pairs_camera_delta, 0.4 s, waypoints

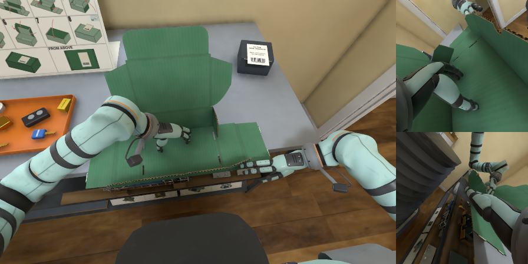R 199 121 511, -28 48 83, -96 -14 -24, 25, tips 46 87 62, 23 120 82, 5 128 86. L -71 39 519, -2 50 87, -92 34 -22, 68, tips 12 1 104, 17 -79 105, 3 -79 104. Base. Head -8 50. Camera 1303, 2 -50 -86

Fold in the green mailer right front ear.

R: position x=-28 y=-40 z=+10 rotation rx=-0.1 ry=-2.1 rz=-3.4 grip=-1 thumb thumb_x=+1 thumb_y=+0 thumb_z=+0 index index_x=-1 index_y=+0 index_z=+0 middle middle_x=-2 middle_y=+0 middle_z=+1 | L: position x=-1 y=+5 z=+7 rotation rx=-0.2 ry=+0.0 rz=+0.0 grip=-1 thumb thumb_x=+0 thumb_y=-1 thumb_z=+0 index index_x=+0 index_y=-1 index_z=+0 middle middle_x=+0 middle_y=-1 middle_z=+1 | base forward=+0 left=+0 turn_left=+0.0
